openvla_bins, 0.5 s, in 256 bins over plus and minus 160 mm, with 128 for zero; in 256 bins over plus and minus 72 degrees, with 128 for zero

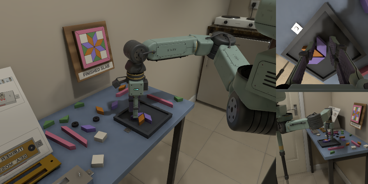R -13 76 772, -2 87 48, -11 -48 87, 34. Base. Camera 486, 2 -88 -48

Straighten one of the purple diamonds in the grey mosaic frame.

127 131 129 128 128 128 42 128 128 128
